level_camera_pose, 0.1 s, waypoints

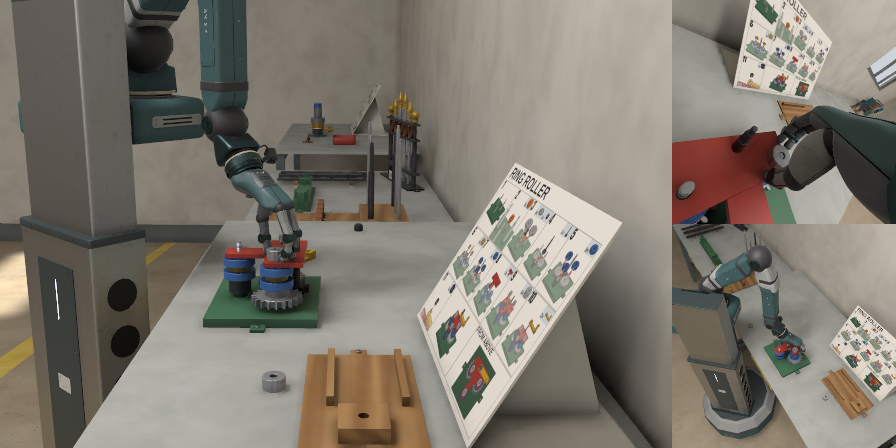R -97 323 1165, 5 100 -2, 63 -4 -78, 41, tips 16 19 124, 24 75 125, 6 75 125. Base. Camera 437, 0 23 97, 100 -1 0
R476581541505600498563496422041t500500500i500500500m500500500 B500500500

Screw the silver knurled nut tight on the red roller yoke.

R476581542496599488577495436042t498499501
